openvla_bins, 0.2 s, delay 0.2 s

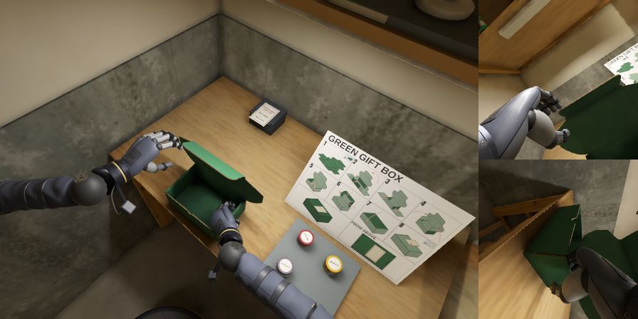R -22 193 857, 41 0 91, -76 -56 34, 18, tips 14 30 124, 20 64 125, 3 63 124, -12 63 121, -27 66 109. L -184 -11 726, 47 1 88, -47 85 25, 45, tips 15 -17 124, 21 -77 126, 4 -77 125, -13 -77 122, -27 -79 109. Base. Camera 1714, 3 -56 -83

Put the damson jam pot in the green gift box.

127 114 104 128 128 128 117 128 125 128 128 131 128 128 131 128 128 132 128 128 132 128 117 126 136 118 125 131 130 128 129 128 128 128 128 128 127 128 128 127 128 128 127 128 128 128 128
